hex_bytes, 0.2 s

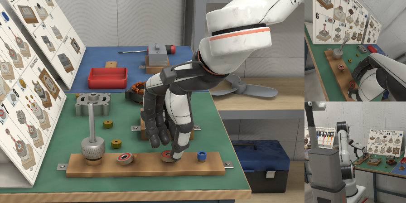R 30 401 735, -2 100 4, -54 -5 84, 35, tips 22 38 176, 30 95 178, 6 96 178, -18 96 173, -39 99 155. Camera 450, 0 39 92, 100 0 0

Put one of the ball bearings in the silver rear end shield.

8007FC878800800800BCC800800800800800800800800800800800800800800800
